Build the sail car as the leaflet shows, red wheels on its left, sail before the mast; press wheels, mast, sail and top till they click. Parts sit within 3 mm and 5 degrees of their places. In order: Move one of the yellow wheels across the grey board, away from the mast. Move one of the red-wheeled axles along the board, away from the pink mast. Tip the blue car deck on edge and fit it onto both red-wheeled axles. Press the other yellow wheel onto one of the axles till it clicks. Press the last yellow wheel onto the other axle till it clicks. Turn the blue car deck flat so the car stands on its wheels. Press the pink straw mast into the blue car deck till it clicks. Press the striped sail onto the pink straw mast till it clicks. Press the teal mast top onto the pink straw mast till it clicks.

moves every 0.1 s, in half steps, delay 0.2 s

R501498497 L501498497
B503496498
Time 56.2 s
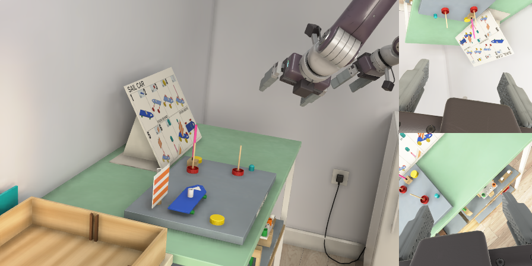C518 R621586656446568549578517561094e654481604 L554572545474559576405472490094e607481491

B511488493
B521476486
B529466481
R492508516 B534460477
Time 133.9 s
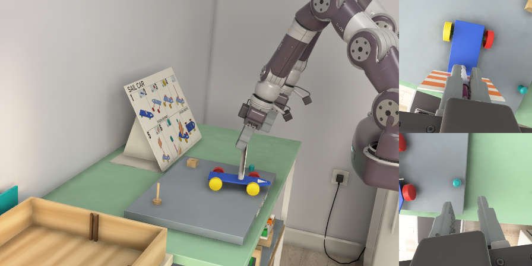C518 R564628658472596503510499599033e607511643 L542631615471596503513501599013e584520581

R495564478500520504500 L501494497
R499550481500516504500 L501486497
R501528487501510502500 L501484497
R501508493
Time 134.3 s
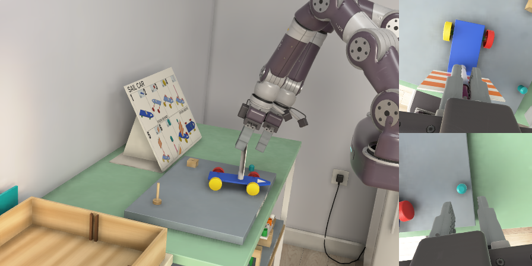C518 R562644654471595509527499596033e606525639 L542631615471596503513501599012e584520580

hold
hold
hold
L502496499
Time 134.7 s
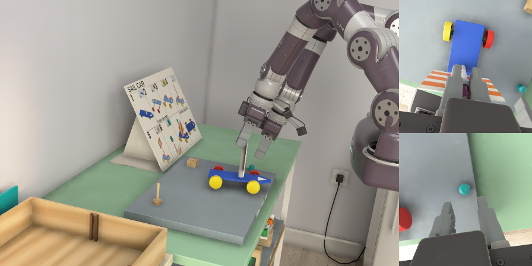C518 R562648652471595510531499595033e606530637 L542629615471596503513501599012e584518580

hold
hold
hold
hold
hold
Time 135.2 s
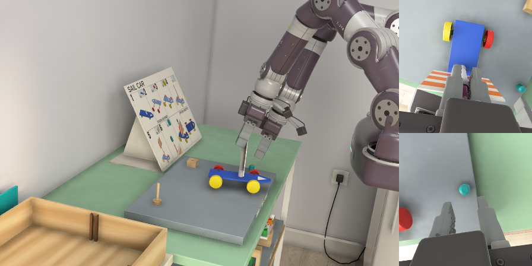C518 R562648652471595510531499595033e607530637 L542629615471596503513501599012e584518580

hold
L501498497
hold
L501502497
L501510497
L502510499500500500523
L502504499
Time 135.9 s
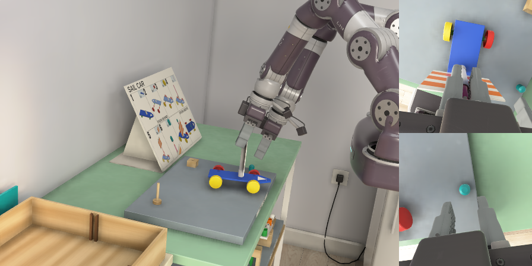C518 R562648652471595510531499595033e607530637 L542629615471596503513501599012e584519580

hold
hold
L501486497
L499462498
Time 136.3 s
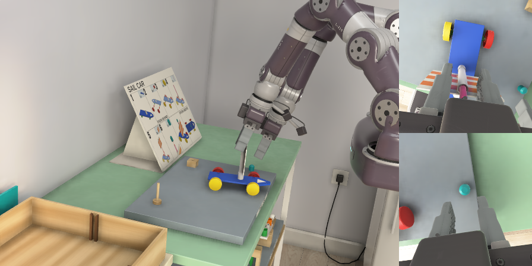C518 R562648652471595510531499595033e607530637 L542631615471596503513501599035e584520581

L499444498
L499438498
L496444484500504500505
L495456461499512498500
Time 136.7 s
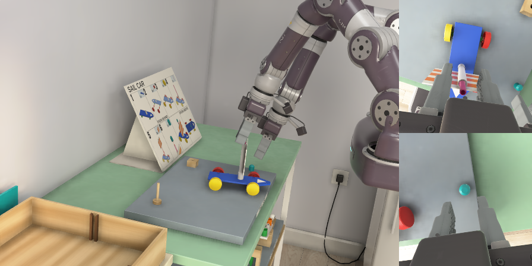C518 R562648652471595510531499595033e607530637 L541624615471596503513501599035e586516578

L491466437498522496500
L487472412497530497500
L487476397497534497500
L488476394497536497500
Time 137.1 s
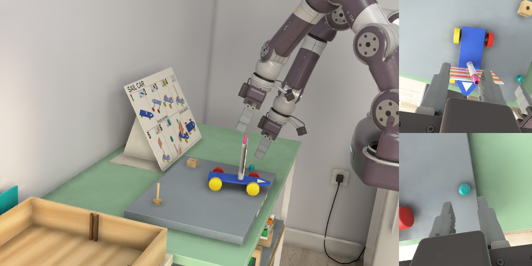C518 R562648652471595510531500595033e606530637 L539613605473596506525501597040e588506565

R496508500 L488476394497536497500
R486530504 L487478395494536496500
R481542506 L486480400494534496500
R479542507 L490482409496530495500
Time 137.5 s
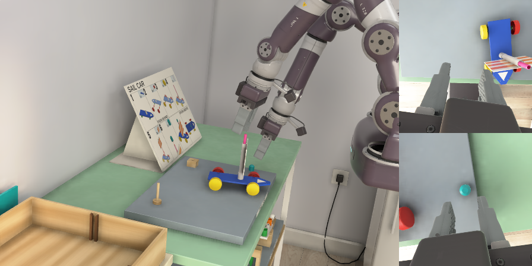C518 R561648652471595510531500595033e606530637 L537609586478597512547501588040e589502553

R484532504501500502500 L493484427497524497500
R491522504 L496490450497516499500
R494512502 L499494472497508499500
hold
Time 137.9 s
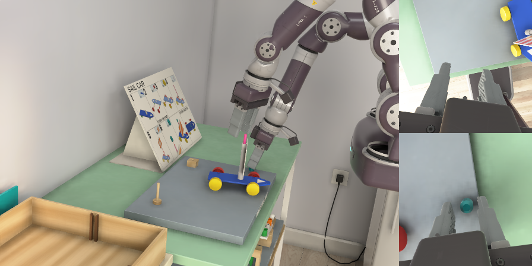C518 R557657654471595510531500595033e602539639 L534605567483597515566500575040e591499543

hold
L502500499498500501500
R502498499500500500467
hold
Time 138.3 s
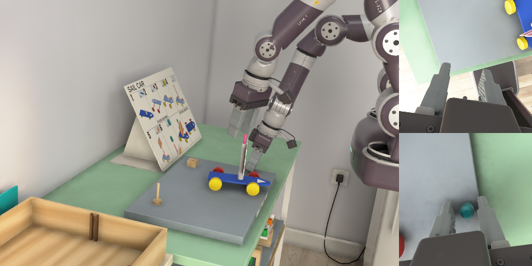C518 R556659654471595510531499595033e601541639 L534605564485598515569500572040e591499542

L502498499
hold
hold
hold
L502498499
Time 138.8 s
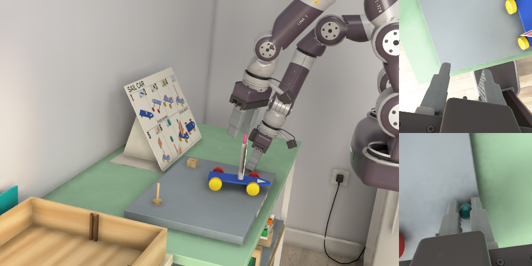C518 R556659654471595510531499595017e601541639 L534605564484598514569501572040e591499542

hold
R503498501
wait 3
R503474497498500501500
R506448489496500500500
R520440466490500498500
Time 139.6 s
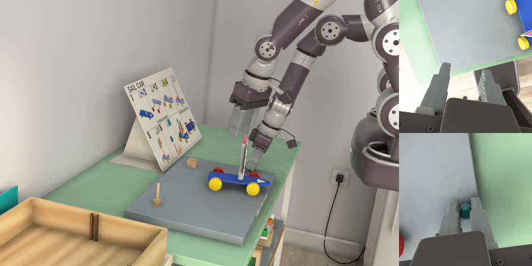C518 R556659654471595510531500595017e601541639 L534605564484598514569501572040e591499542

R533440439484500494500
R530434420481498491500
R520432418483498490500
R508442432488496492500
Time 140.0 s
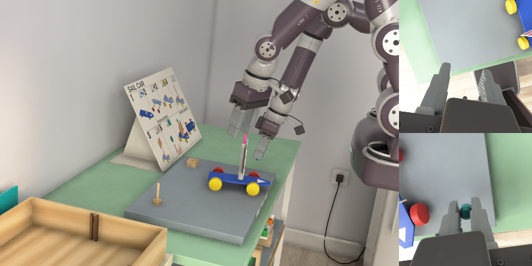C518 R561643643474596500531508595017e602523635 L534604563484598514569501572040e591499542

R497452447493496494500
R491456454494496496500
R489458457497496497500
R481454460504496498500
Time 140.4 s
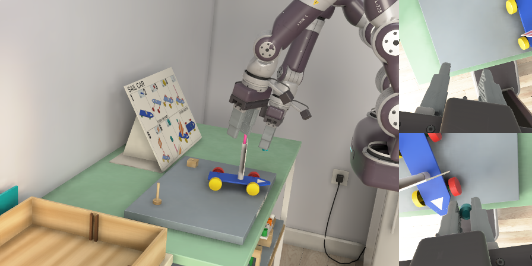C518 R561633631478597495529512595017e599513631 L534605563484598514569501572040e591499542

R476452462508496499500
R468450464510496502500
R449444465514500507500
R434444467517502510500
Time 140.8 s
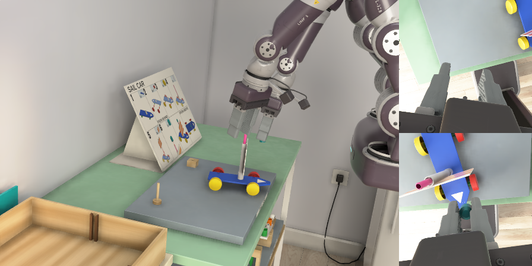C518 R556623623479598497526509596017e604508624 L534604563484598514569501572040e591499542

R442464475515504511500
R459488485509504511500
R481498495
R497498499
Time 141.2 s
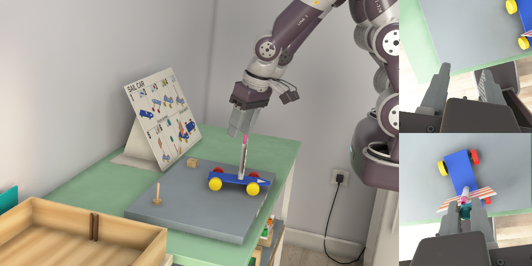C518 R543614616473596508528500596017e606506617 L534605563484598514569501572040e591499542

hold
hold
R503498501502500499500
hold
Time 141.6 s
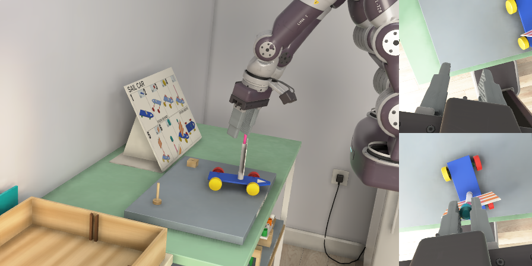C518 R542614616471595509528500596017e605507617 L534605563484598514569501572040e591499542

R504504500
R509514501
R509518501
R505514502
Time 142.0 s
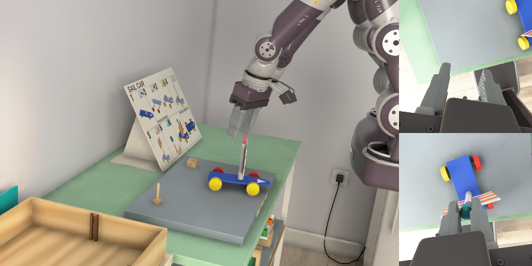C518 R542615616471595510528499596017e604508616 L534605563484598514569501572040e591499542

R503514501
R503518501
R502518499
R502518499
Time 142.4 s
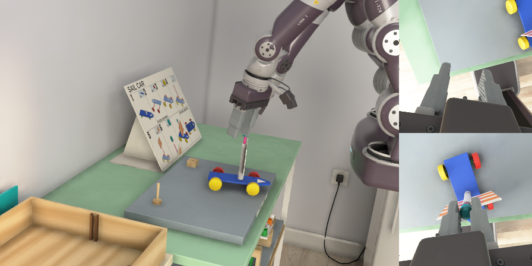C518 R543619616471595510528499596017e602509616 L534605563484598514569501572040e591499542

R504518500498500501500
hold
R503506503
R503492503
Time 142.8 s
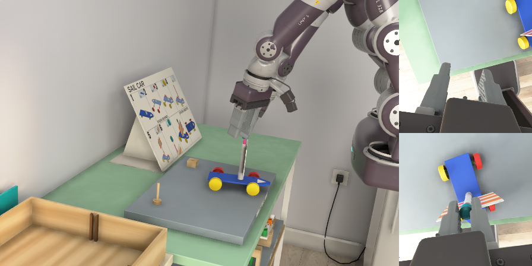C518 R543620616469595509528500596017e601510616 L534604563484598514569501572040e590499542

R503486501
hold
hold
hold
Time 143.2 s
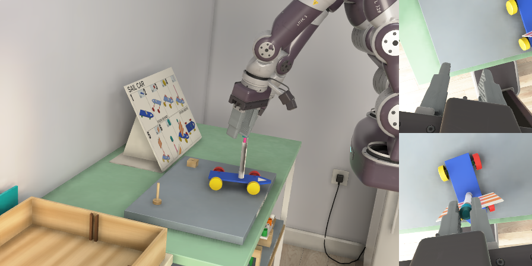C518 R543619616471595509528500596017e602509616 L534605563484598514569501572040e591499542

hold
R501504502
R501510502500502500523
R502508499
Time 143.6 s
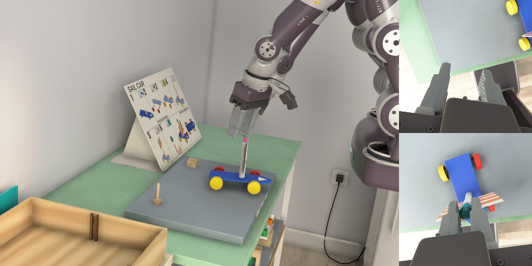C518 R543619616471595509528500596017e602509616 L534605563484598514569501572040e591499542

hold
hold
R504494500
R509476501
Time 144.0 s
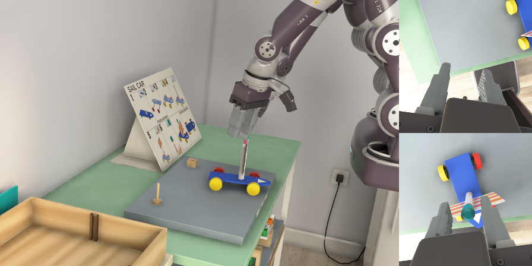C518 R543620616471595509529500596040e601510616 L534605563484598514569501572040e591499542

R517458499500500500510
R530454509
R542458522
R554462536501500497500
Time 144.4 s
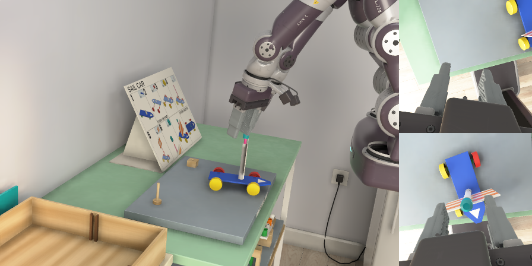C518 R546613616470595509529500596050e608505617 L534605563484598514569501572040e591499542

R560466544
R551472539499500498500
R538480528499500498500
R521490513
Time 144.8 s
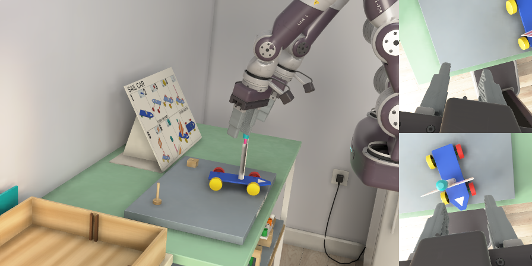C518 R556606624471595509528499596050e617500620 L534605563484598514569501572040e591499542

hold
hold
hold
R503498501
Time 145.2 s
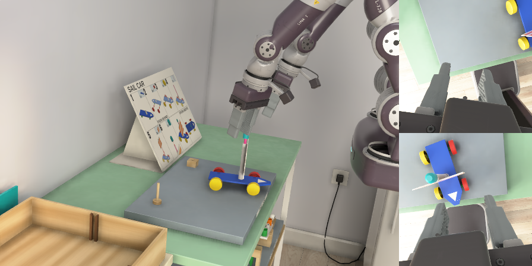C518 R560605626472596509528499596050e622498622 L534605563484598514569501572040e591499542

hold
hold
hold
hold
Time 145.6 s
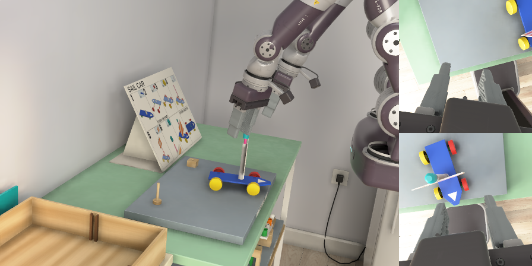C518 R560605626472596509528499596050e622498622 L534605563484598514569501572040e591499542

hold
hold
hold
hold
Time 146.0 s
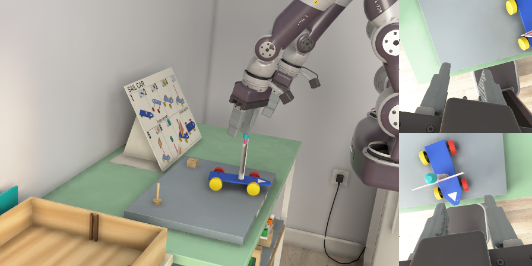C518 R560605626472596509528499596050e622498622 L534605563484598514569501572040e591499542

done
